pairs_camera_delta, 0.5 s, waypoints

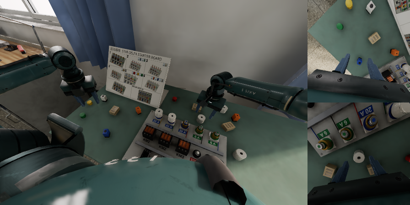R 266 56 599, 0 68 73, -82 -42 39, 62. L -292 -2 520, 2 68 74, 96 -21 17, 52. Base. Head 25 47. Camera 550, 0 -68 -73

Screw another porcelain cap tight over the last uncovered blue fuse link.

R: position x=+1 y=+4 z=+6 rotation rx=+0.3 ry=+0.0 rz=-0.2 | L: position x=+0 y=+0 z=+0 rotation rx=+0.1 ry=+0.0 rz=+0.1 | base forward=+0 left=+0 turn_left=+0.0
